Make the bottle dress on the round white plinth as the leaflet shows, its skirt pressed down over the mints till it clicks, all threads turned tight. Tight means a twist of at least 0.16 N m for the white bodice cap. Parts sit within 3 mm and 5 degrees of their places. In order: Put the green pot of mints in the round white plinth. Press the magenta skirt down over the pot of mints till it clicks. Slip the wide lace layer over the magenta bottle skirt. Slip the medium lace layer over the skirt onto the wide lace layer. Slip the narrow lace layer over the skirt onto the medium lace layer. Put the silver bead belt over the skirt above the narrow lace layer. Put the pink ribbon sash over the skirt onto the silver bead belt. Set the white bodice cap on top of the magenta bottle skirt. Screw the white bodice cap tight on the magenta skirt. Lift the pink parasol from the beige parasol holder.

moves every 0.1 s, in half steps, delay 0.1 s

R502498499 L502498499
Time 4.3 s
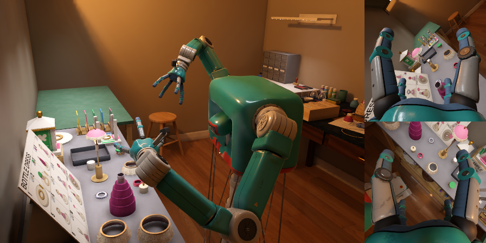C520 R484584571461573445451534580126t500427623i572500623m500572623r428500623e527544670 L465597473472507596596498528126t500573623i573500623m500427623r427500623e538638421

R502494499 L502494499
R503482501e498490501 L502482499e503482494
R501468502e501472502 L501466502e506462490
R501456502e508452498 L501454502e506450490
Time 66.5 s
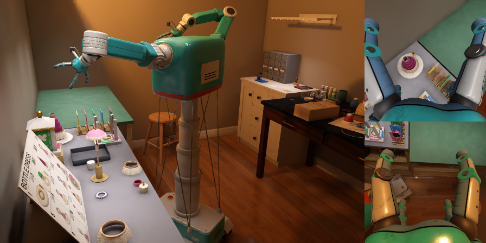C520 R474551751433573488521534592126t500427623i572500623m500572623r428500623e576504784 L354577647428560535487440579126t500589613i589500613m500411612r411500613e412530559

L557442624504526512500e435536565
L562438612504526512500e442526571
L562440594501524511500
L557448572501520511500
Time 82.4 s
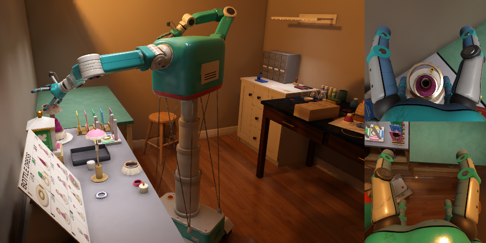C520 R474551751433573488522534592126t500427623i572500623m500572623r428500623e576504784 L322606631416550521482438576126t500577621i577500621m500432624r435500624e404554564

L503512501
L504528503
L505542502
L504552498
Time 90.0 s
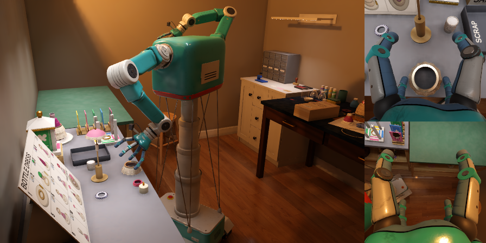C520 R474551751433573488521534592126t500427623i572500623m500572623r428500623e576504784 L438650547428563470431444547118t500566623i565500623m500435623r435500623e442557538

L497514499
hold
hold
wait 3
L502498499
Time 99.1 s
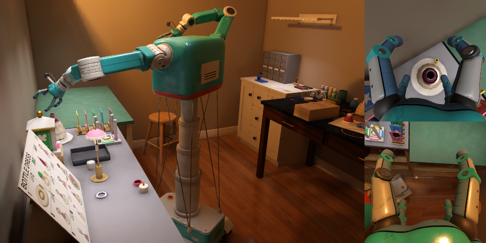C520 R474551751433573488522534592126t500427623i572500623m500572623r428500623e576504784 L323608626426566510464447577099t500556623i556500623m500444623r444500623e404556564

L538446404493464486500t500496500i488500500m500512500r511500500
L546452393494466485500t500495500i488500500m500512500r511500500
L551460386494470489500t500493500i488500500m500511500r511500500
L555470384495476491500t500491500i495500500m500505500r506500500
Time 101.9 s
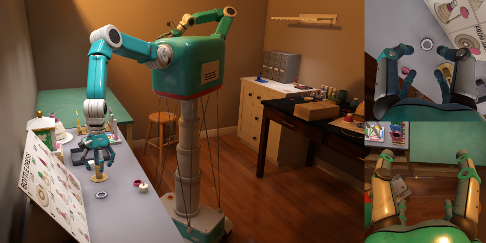C520 R474551751433573488521534592126t500427623i572500623m500572623r428500623e576504784 L422637501500600494412497453058t500536623i536500623m500464623r465500623e425525551

L502570530510480502500
L499548521505488502500
L500522509503494501500
L500506504
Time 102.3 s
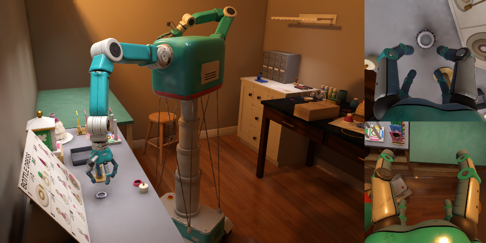C520 R474551751433573488521534592126t500427623i572500623m500572623r428500623e576504784 L422651507500600501419500441058t500536623i536500623m500464623r465500623e426537547

hold
L500498500
L501498497
L498510488
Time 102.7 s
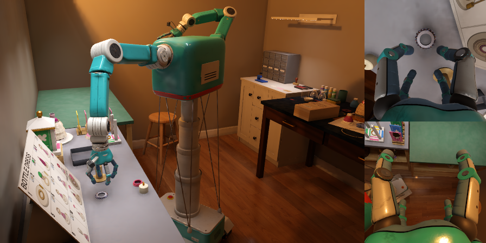C520 R474551751433573488522534592126t500427623i572500623m500572623r428500623e576504784 L422651507500600501419500441058t500536623i536500623m500464623r465500623e426538547

L496522475
L495530473
L494532476
L496530484
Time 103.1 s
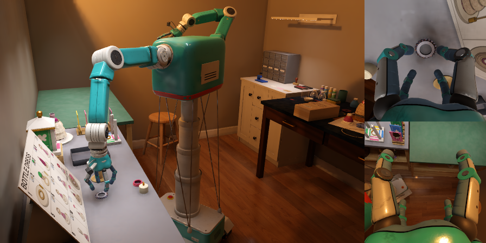C520 R474551751433573488521534592126t500427623i572500623m500572623r428500623e576504784 L422657502500600501419500441058t500536623i536500623m500464623r465500623e427544545

L498528492
L498528496
L500526500
L500514500
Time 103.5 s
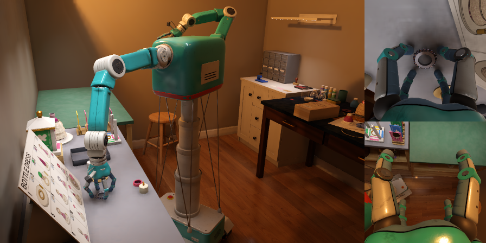C520 R474551751433573488521534592126t500427623i572500623m500572623r428500623e576504784 L421663501500600501419500441058t500536623i536500623m500464623r465500623e428552544

hold
hold
hold
L500502500t500492500i492500500m500508500r508500500
L500500500t500488500i488500500m500511500r511500500
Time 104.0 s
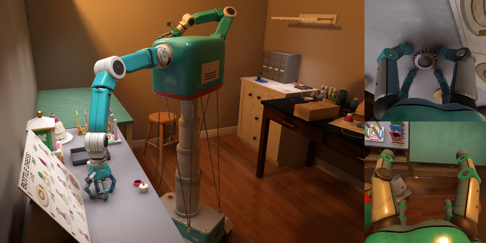C520 R474551751433573488521534592126t500427623i572500623m500572623r428500623e576504784 L421664501500600501419500441058t500536623i536500623m500464623r465500623e428553544

L500498500t500488500i488500500m500512500r511500500
Lt500497500i495500500m500507500r510500500
Lt500497498i496500498m500505498r502500499
Lt500493497i490500496m500510496r507500497
L502498499t500492497i489500496m500510496r508500497
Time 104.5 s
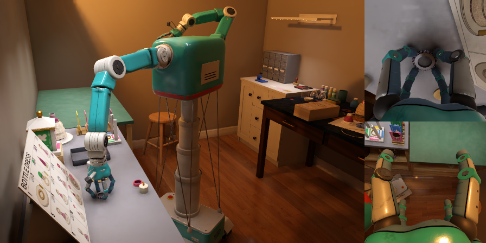C520 R474551751433573488522534592126t500427623i572500623m500572623r428500623e576504784 L421663501500600501419500441044t500528623i529500624m500471624r472500623e428553544

L502494499r508500497
L500490500t500494498i493500498m500508498r506500498
L501488502t500496499i494500498m500506498r506500498
L506472503t500496499i493500498m500507498r507500498
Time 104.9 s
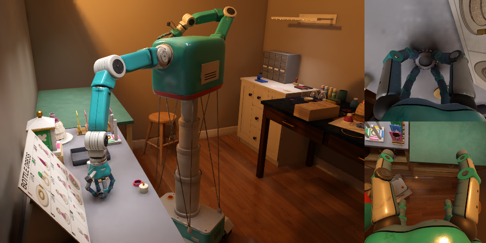C520 R474551751433573488521534592126t500427623i572500623m500572623r428500623e576504784 L421662501500600501419500441034t500523622i525500622m500476622r475500622e428552544

L516454510
L532436522
L547426534
L553420542
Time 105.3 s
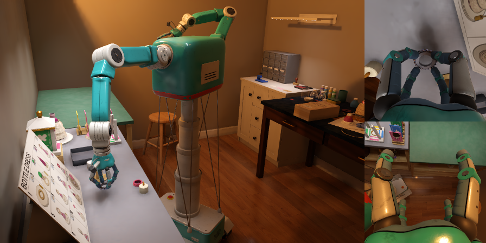C520 R474551751433573489522534592126t500427623i572500623m500572623r428500623e576504784 L426652504499600501419500441034t500523622i525500622m500476622r475500622e427542545

L556418548502502499500
L553418554
L547420561502504499500
L540424569500506500500
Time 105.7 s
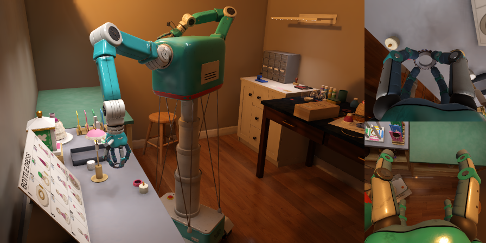C520 R474551751433573489522534592126t500427623i572500623m500572623r428500623e576504784 L437635515499600501419500442034t500523622i525500622m500476622r475500622e425524552

L533430577500506500500
L518442587502508499500
L502454596502510499500
L482474600502512499500
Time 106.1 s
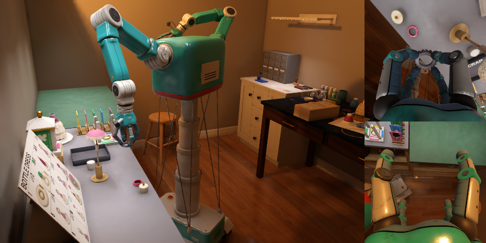C520 R474551751433573489522534592126t500427623i572500623m500572623r428500623e576504784 L443621532499600500416499446034t500523622i525500622m500476622r475500622e424508563

L464492600502512499500
L450510595502512499500
L443520586501512502500
L447520568501510502500
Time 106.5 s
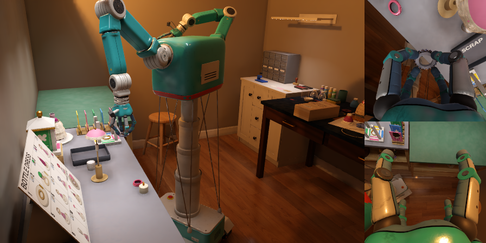C520 R474551751433573489522534592126t500427623i572500623m500572623r428500623e576504784 L434621553499600500411500454034t500523622i525500622m500476622r475500622e427498571

L460514552502506499500
L462510544502504499500e526510468
L454510546500504500500e525516462
L437510557501504502500e506526468
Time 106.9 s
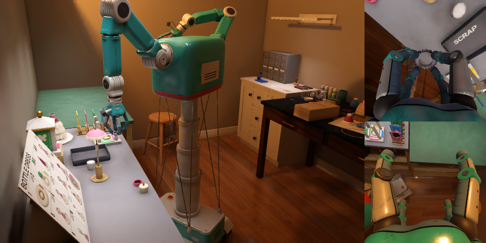C520 R474551751433573488521534592126t500427623i572500623m500572623r428500623e576504784 L425624564499600501409500459034t500523622i525500622m500476622r475500622e433498566

L424510566e485534476
L414506569500500500500
L411502567500498500500
L411496562500496500500
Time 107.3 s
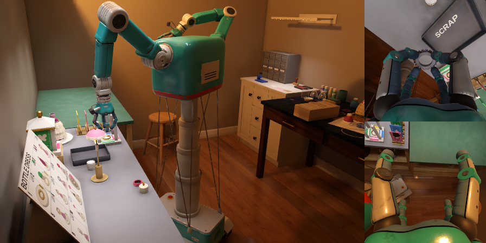C520 R474551751433573488522534592126t500427623i572500623m500572623r428500623e576504784 L408626578500600501408500460034t500523622i525500622m500476622r475500622e431505560

L409492559500492500500
L407490555501490502500
L405486551501490502500
L405482547500488500500
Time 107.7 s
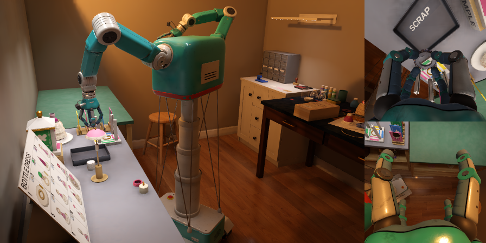C520 R474551751433573488521534592126t500427623i572500623m500572623r428500623e576504784 L389624591499600501411500454034t500523622i525500622m500476622r475500622e425516556

L403480543500486500500
L402478542500484500500
L401476540498482501500
L402476542498482501500
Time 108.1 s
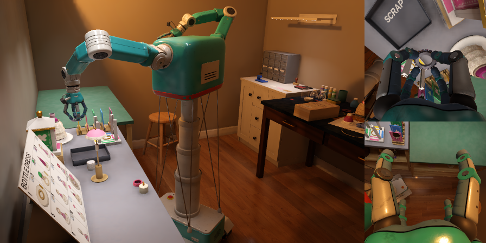C520 R474551751433573488521534592126t500427623i572500623m500572623r428500623e576504784 L367620600500600502416501445034t500523622i525500622m500476622r475500622e416531556

L403478543500482500500
L405482547501482502500
L407488550499482503500
L409492559498482501500
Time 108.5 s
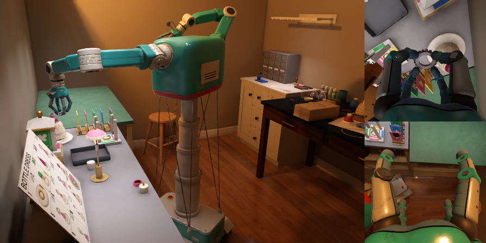C520 R474551751433573488522534592126t500427623i572500623m500572623r428500623e576504784 L347616610499600502425501434034t500523622i525500622m500476622r475500622e404547564

L416502564500484500500e444542592
L431514567501484502500
L450520564499488503500
L473522552498492501500
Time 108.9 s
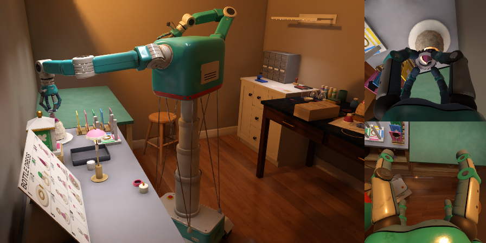C520 R474551751433573489522534592126t500427623i572500623m500572623r428500623e577504784 L329618626500600502434501425034t500523622i525500622m500476622r475500622e391559587

L488518533
L497508515501498502500
hold
hold
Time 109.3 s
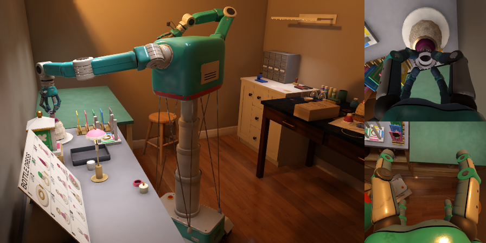C520 R474551751433573488521534592126t500427623i572500623m500572623r428500623e577504784 L327621631499600502435501424034t500523622i525500622m500476622r475500622e389561592

hold
L501504497
L502510495498500501500
L503510496
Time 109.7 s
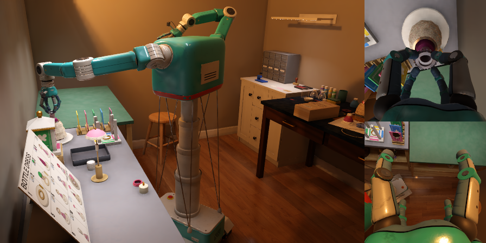C520 R474551751433573488522534592126t500427623i572500623m500572623r428500623e576504784 L327622630499600501435500424034t500523622i525500622m500476622r475500622e389561592

L502506499500500500500
L500506500
L500508500
L502512499
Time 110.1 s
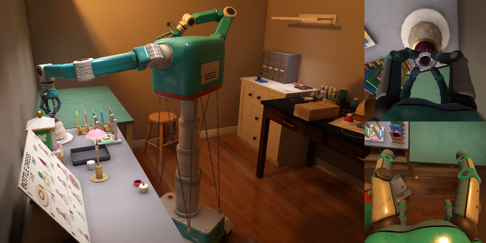C520 R474551751433573488522534592126t500427623i572500623m500572623r428500623e576504784 L327624630499600501435500424034t500523622i525500622m500476622r475500622e389562592

L502514499
L502516499
L502518499
L502518499
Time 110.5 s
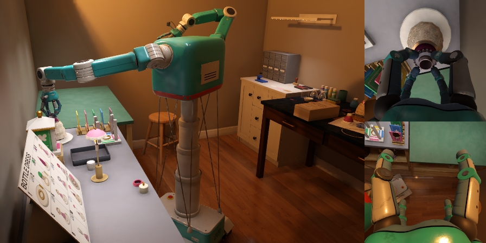C520 R474551751433573488522534592126t500427623i572500623m500572623r428500623e576504784 L327628630499600501435500424034t500523622i525500622m500476622r475500622e390564593

L501516497
L499508498
hold
hold
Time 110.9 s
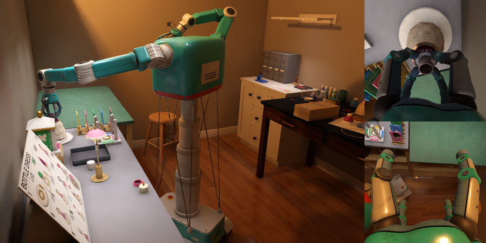C520 R474551751433573488521534592126t500427623i572500623m500572623r428500623e576504784 L327630630499600501435500424034t500523622i525500622m500476622r475500622e390565594

hold
Lt500498499i495500498m500504498r504500498
L501502497t500509501i506500501m500493501r494500501
Lt500520501i519500501m500481501r482500501
L499496498t500524501i523500501m500477501r478500501
L500476500t500517500i518500500r481500500
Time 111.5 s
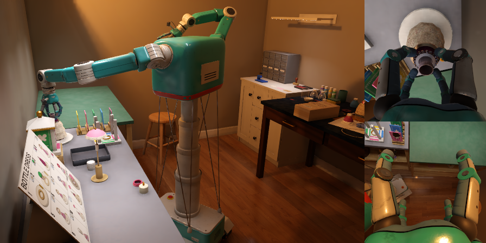C520 R474551751433573488522534592126t500427623i572500623m500572623r428500623e576504784 L327631630499600501435500424057t500536623i534500623m500466623r466500623e390565593

L504450498r490500500
L515432490493496508500m500496500r496500500
L532424479486490516500
L558430459479486520500
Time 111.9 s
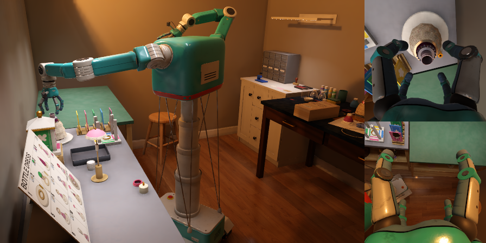C520 R474551751433573488522534592126t500427623i572500623m500572623r428500623e576504784 L329620629495600497437495423082t500548623i547500623m500453623r452500623e390561590

L579444443472484519500e534442422
L594466433467484515500e535446432
L598482429464482509500
L601500425463482503500
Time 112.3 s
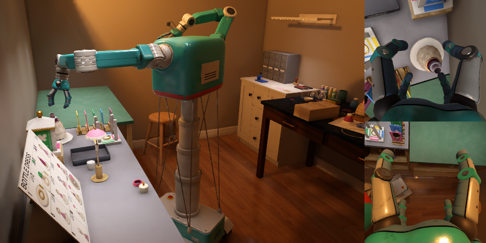C520 R474551751433573488522534592126t500427623i572500623m500572623r428500623e576504784 L346610616484595475449470419082t500548623i548500623m500452623r452500623e397549574

L601510425466484500500
L601518425468484494500
L601524425470484491500
L597528427473486487500
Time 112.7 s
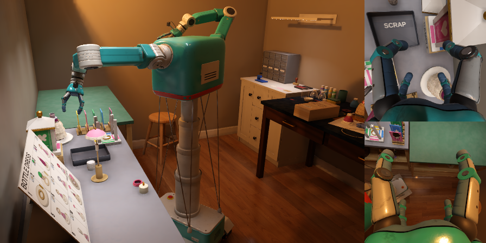C520 R474551751433573488522534592126t500427623i572500623m500572623r428500623e576504784 L368613599489586451458451424082t500548623i548500623m500452623r452500623e404544565

L597532427474486484500
L596536428476486483500
L596538428477486482500
L596540428479486482500
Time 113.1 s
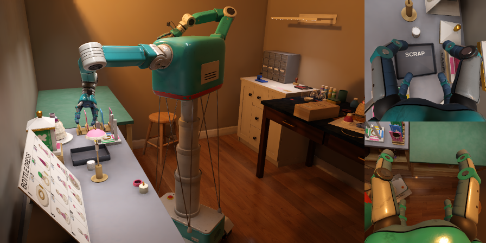C520 R474551751433573488522534592126t500427623i572500623m500572623r428500623e576504784 L389621583504576435460442429082t500548623i548500623m500452623r452500623e408543560

L595542426482486482500
L592542425485486483500
L591540424486486482500
L592536421488488481500
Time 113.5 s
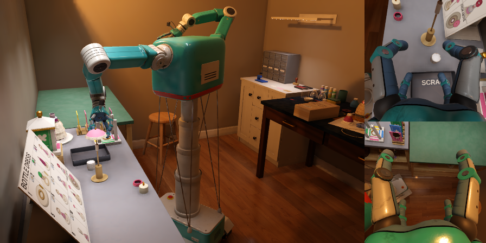C520 R474551751433573488521534592126t500427623i572500623m500572623r428500623e576504784 L409630567521565427459438433082t500548623i548500623m500452623r452500623e412544556

L591534419491490482500
L590532417493490486500
L588530414494490488500
L587528412496492488500
